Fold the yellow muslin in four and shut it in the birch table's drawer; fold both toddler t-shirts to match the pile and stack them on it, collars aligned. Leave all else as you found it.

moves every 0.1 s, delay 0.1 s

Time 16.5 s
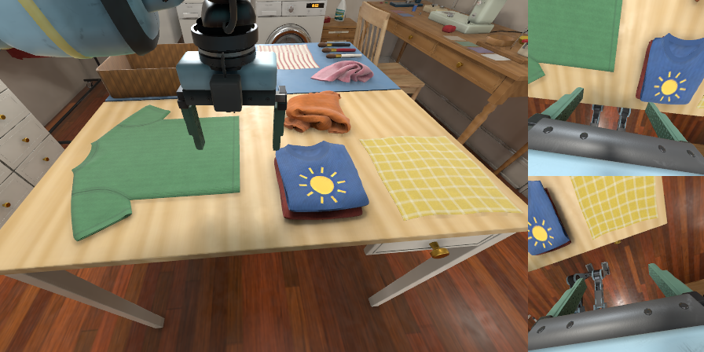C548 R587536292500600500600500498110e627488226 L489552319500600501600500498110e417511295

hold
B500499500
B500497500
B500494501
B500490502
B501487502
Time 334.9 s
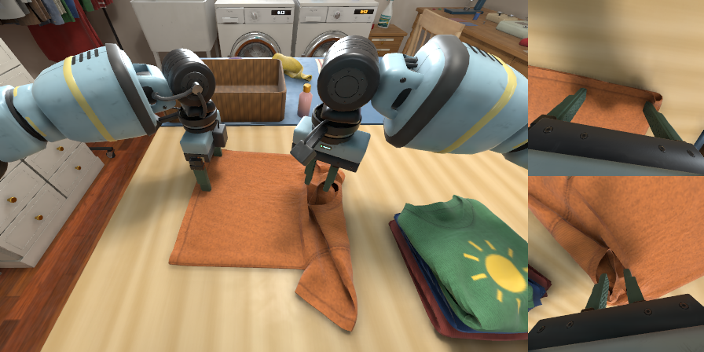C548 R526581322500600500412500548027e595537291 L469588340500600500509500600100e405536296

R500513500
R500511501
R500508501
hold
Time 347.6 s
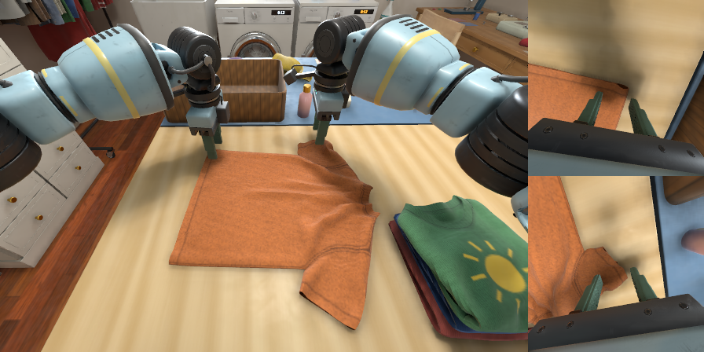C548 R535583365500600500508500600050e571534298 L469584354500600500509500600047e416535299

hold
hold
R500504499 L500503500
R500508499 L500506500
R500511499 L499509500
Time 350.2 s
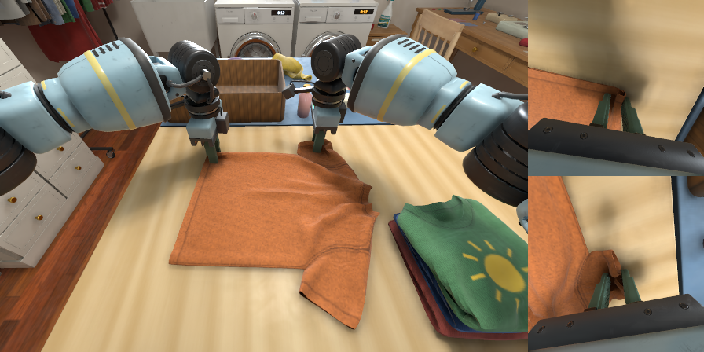C548 R534589361500600500508500600021e577538297 L469588351501600500508499600020e412537299

R500503497 L499503498
R500503498500500500495 L499503498500500500495
R500502497 L499503497
R500503498499500500496 L499503498500500500497
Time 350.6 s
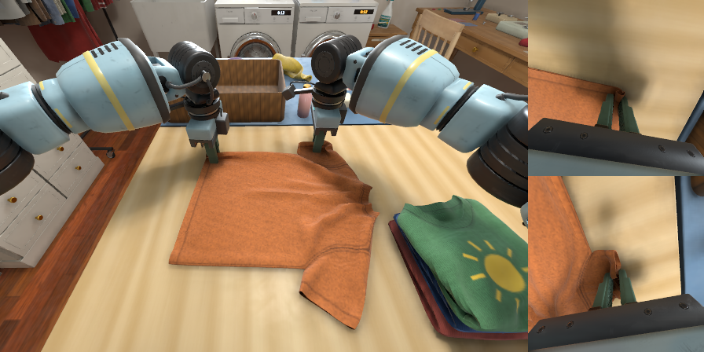C548 R534589360500600501508499600013e578538297 L469588351500600501508499600011e412537298

R500503497 L499503498
R500502498500500500497 L499503498499500500497
R500502497 L499503497
R500503498500500500503 L499503497500500500503
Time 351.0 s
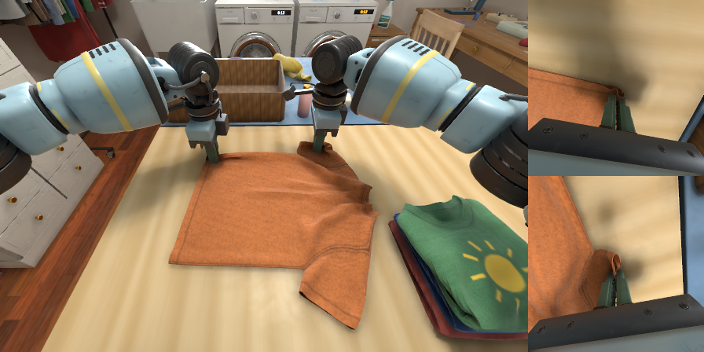C548 R534589359500600501508499600004e579538297 L469588350500600500508500600004e411537298

hold
R500502499 L500503499
hold
R500503499499500500495
hold
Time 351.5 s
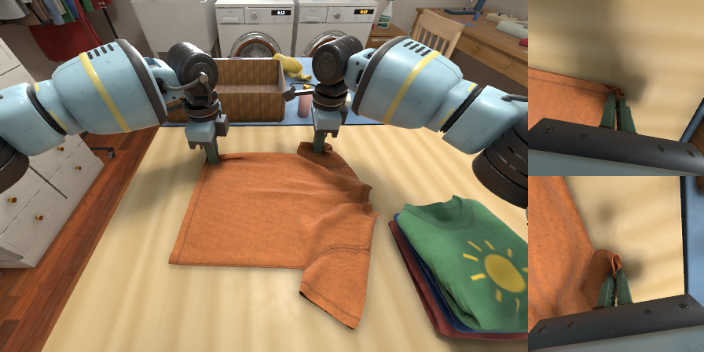C548 R534589359500600501508499600005e579539297 L468588349500600501508499600005e410537298

hold
L500503500499500500495
hold
hold
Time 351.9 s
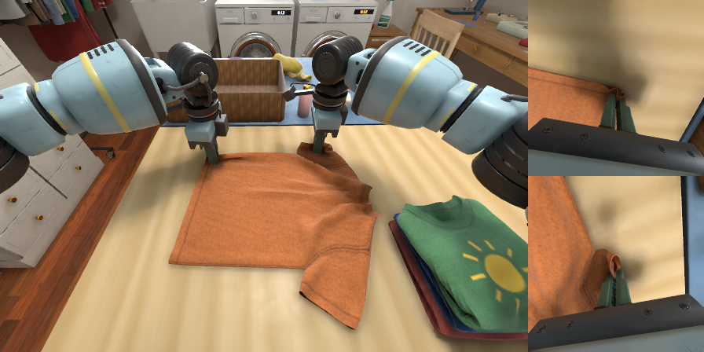C548 R534589359500600500508500600003e579539297 L468588349500600500508500600003e411537298

hold
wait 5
R500499501
R500495502 L500502500
R500494504 L500500500
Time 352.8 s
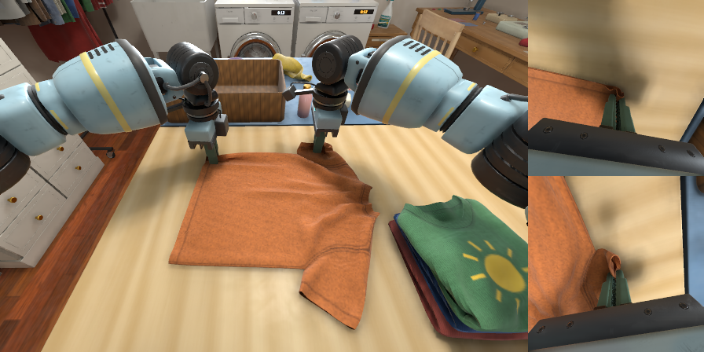C548 R534588359500600500508500600003e579538297 L468588349500600500508500600003e411537298

R501494505 L500499500
R503496506 L500498500
R504497507 L500498500
R503497506 L500498500
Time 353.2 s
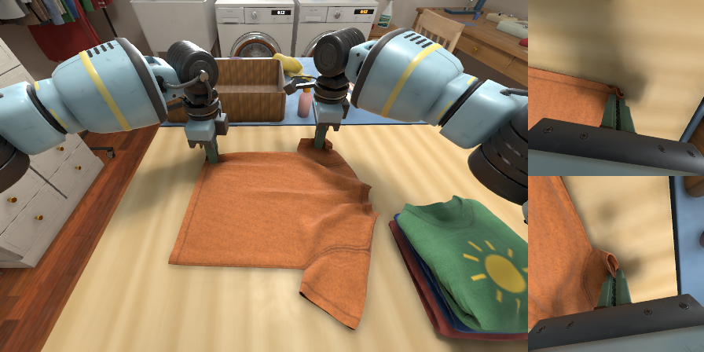C548 R535586361500600500508500600003e577537297 L468587349500600500508500600003e411537298

R502498505 L500498500
R501499503
hold
hold
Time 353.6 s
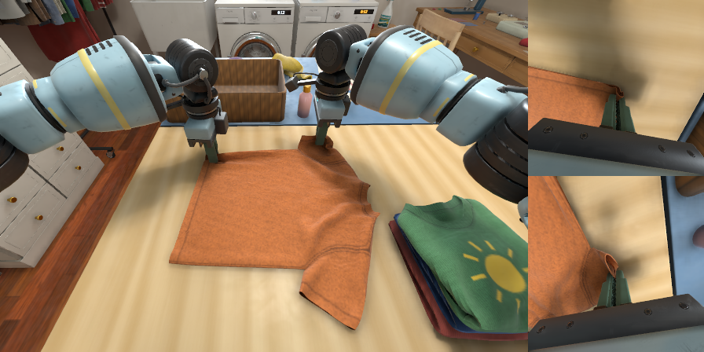C548 R535586363500600500508500600003e576537297 L469587349500600500508500600003e411536298

hold
R501499501502500499500
R502499503504500499500
R502498504505500500500e508496499
R502498505505500500500e508495498 Le500496500
